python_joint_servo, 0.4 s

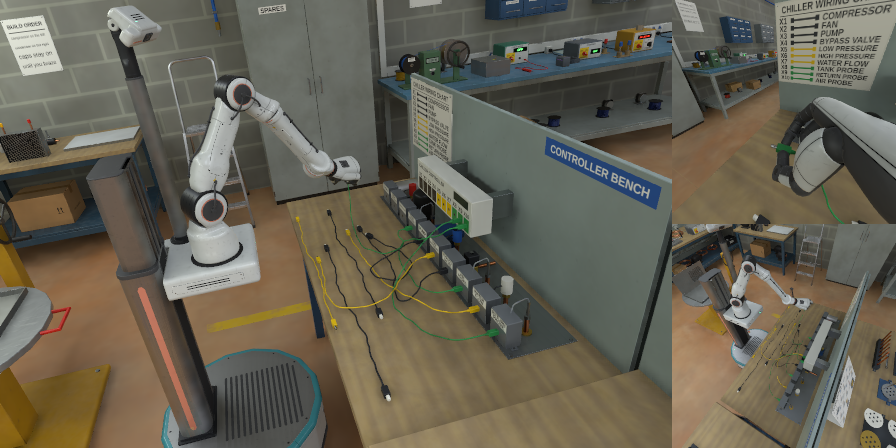R joints -27 24 121 -26 -32 75, 592 403 158, 3 63 -77, 97 15 17, 0, tips 25 52 154, 27 81 155, 9 64 88, -14 61 79, -32 60 72. Torso joints 546. Base. Camera 238 -1368 912, 15 87 -47, 97 -22 -11
arm.servo_j([-0.470, 0.426, 2.117, -0.445, -0.559, 1.312])
arm.gripper.move(0.000)
arm.move_thumb(0.025, 0.052, 0.154)
arm.move_index(0.027, 0.081, 0.155)
arm.move_middle(0.009, 0.064, 0.088)
arm.move_ring(-0.014, 0.061, 0.079)
arm.move_little(-0.032, 0.060, 0.072)
torso.move(0.546)
base.move(0.000, 0.000, 0.000)

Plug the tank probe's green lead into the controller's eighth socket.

arm.servo_j([-0.394, 0.302, 2.314, -0.012, -0.699, 1.096])
arm.move_thumb(0.028, 0.072, 0.143)
arm.move_index(0.029, 0.063, 0.146)
arm.move_middle(0.009, 0.065, 0.088)
arm.move_ring(-0.014, 0.061, 0.078)
arm.move_little(-0.031, 0.060, 0.072)
